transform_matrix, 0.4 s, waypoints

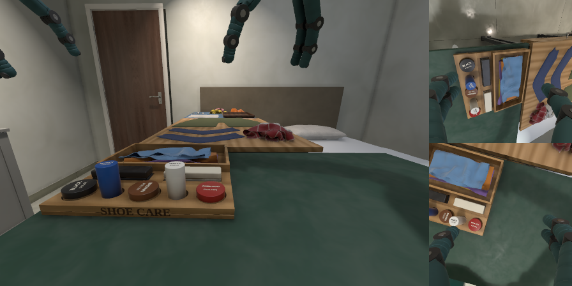R 490 -89 1057, 33 9 -94, 30 -95 2, 121, tips 0 -70 145, 12 68 147, -12 68 146. L 491 288 1057, 40 -12 -91, 91 -7 41, 120, tips 0 69 145, 12 -68 146, -12 -68 146. Base. Head 0 15. Camera 193 0 986, 97 0 -26, 0 -100 0
right matrix: 0.895 0.296 0.334 0.490 0.284 -0.955 0.086 -0.089 0.345 0.018 -0.939 1.057; gripper: 0.121; thumb: 0.000 -0.070 0.145; index: 0.012 0.068 0.147; middle: -0.012 0.068 0.146
left matrix: 0.113 0.908 0.404 0.491 0.991 -0.073 -0.115 0.288 -0.075 0.413 -0.908 1.057; gripper: 0.120; thumb: 0.000 0.069 0.145; index: 0.012 -0.068 0.146; middle: -0.012 -0.068 0.146
base: 0.000 0.000 0.000
head: -0.001 0.262

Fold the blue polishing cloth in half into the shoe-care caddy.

right matrix: 0.871 0.342 0.352 0.480 0.336 -0.938 0.080 -0.097 0.358 0.049 -0.932 1.065; gripper: 0.120; index: 0.012 0.067 0.147
left matrix: 0.131 0.898 0.421 0.480 0.989 -0.090 -0.115 0.292 -0.066 0.432 -0.900 1.064
